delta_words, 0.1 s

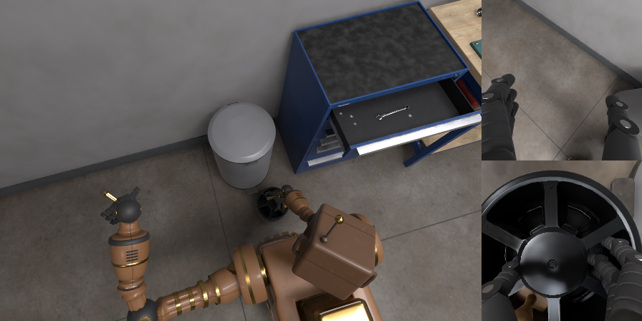R 164 1856 408, -32 94 -9, -32 -2 95, 81, tips 0 -62 144, 23 62 146, 0 37 146, -23 48 146. L -494 1009 218, -50 82 28, 60 10 79, 126, tips 0 76 145, 23 -74 147, 0 -74 147, -23 -74 147. Camera 1975, -3 93 36, 100 3 0

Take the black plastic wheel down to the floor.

R right 1 down 4 near 1 tipnear 2 close 15t500520501i500489501m500491498r500494501 L away 1 tipaway 0
